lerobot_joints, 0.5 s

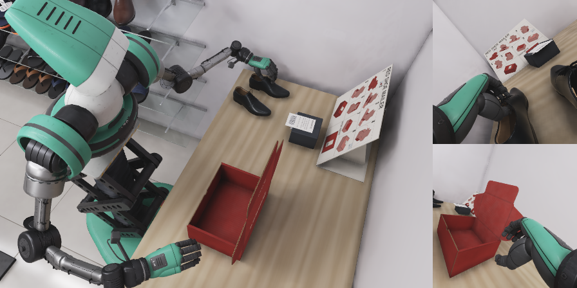R joints 1 37 19 114 97 -64 -34, 468 -253 973, 26 58 -77, 68 46 57, 45, tips 14 17 125, 21 77 125, 4 77 126, -13 77 122, -27 79 109. L joints 17 34 59 60 75 -71 -78, 434 673 839, 55 -4 -83, -83 5 -56, 17, tips 15 -30 124, 21 -62 126, 4 -61 125, -12 -61 122, -28 -65 109. Torso joints 252. Base. Camera 685 -552 1952, -24 56 -80, 92 40 1
{"right_j1.pos": 1.5, "right_j2.pos": 37.0, "right_j3.pos": 19.4, "right_j4.pos": 113.8, "right_j5.pos": 96.6, "right_j6.pos": -63.9, "right_j7.pos": -34.1, "right_grip.pos": 47, "right_thumb_x.pos": 14.5, "right_thumb_y.pos": 16.6, "right_thumb_z.pos": 124.8, "right_index_x.pos": 21.2, "right_index_y.pos": 76.8, "right_index_z.pos": 125.4, "right_middle_x.pos": 4.0, "right_middle_y.pos": 77.2, "right_middle_z.pos": 125.7, "right_ring_x.pos": -12.6, "right_ring_y.pos": 77.5, "right_ring_z.pos": 121.8, "right_little_x.pos": -27.2, "right_little_y.pos": 79.2, "right_little_z.pos": 109.1, "left_j1.pos": 17.3, "left_j2.pos": 33.5, "left_j3.pos": 59.3, "left_j4.pos": 59.8, "left_j5.pos": 74.8, "left_j6.pos": -70.9, "left_j7.pos": -78.0, "left_grip.pos": 17, "left_thumb_x.pos": 15.3, "left_thumb_y.pos": -29.9, "left_thumb_z.pos": 124.4, "left_index_x.pos": 21.2, "left_index_y.pos": -62.2, "left_index_z.pos": 125.5, "left_middle_x.pos": 3.8, "left_middle_y.pos": -60.8, "left_middle_z.pos": 125.5, "left_ring_x.pos": -12.3, "left_ring_y.pos": -60.6, "left_ring_z.pos": 121.5, "left_little_x.pos": -27.6, "left_little_y.pos": -64.9, "left_little_z.pos": 109.5, "t1.pos": 251.9, "forward.pos": 0.0, "left.pos": 0.0, "turn_left.pos": 0.0}

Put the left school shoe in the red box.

{"right_j1.pos": 1.5, "right_j2.pos": 37.0, "right_j3.pos": 19.3, "right_j4.pos": 113.8, "right_j5.pos": 96.6, "right_j6.pos": -63.9, "right_j7.pos": -34.1, "right_grip.pos": 47, "right_thumb_x.pos": 14.5, "right_thumb_y.pos": 16.7, "right_thumb_z.pos": 124.8, "right_index_x.pos": 21.2, "right_index_y.pos": 76.3, "right_index_z.pos": 125.3, "right_middle_x.pos": 4.1, "right_middle_y.pos": 77.2, "right_middle_z.pos": 125.7, "right_ring_x.pos": -12.6, "right_ring_y.pos": 77.6, "right_ring_z.pos": 121.8, "right_little_x.pos": -27.2, "right_little_y.pos": 79.4, "right_little_z.pos": 109.1, "left_j1.pos": 17.3, "left_j2.pos": 33.5, "left_j3.pos": 59.3, "left_j4.pos": 59.7, "left_j5.pos": 74.8, "left_j6.pos": -70.9, "left_j7.pos": -78.0, "left_grip.pos": 8, "left_thumb_x.pos": 15.4, "left_thumb_y.pos": -39.3, "left_thumb_z.pos": 124.5, "left_index_x.pos": 21.2, "left_index_y.pos": -62.7, "left_index_z.pos": 125.0, "left_middle_x.pos": 3.7, "left_middle_y.pos": -59.4, "left_middle_z.pos": 125.6, "left_ring_x.pos": -12.3, "left_ring_y.pos": -51.4, "left_ring_z.pos": 121.6, "left_little_x.pos": -27.6, "left_little_y.pos": -53.7, "left_little_z.pos": 109.6, "t1.pos": 251.9, "forward.pos": -0.1, "left.pos": 0.0, "turn_left.pos": 0.0}
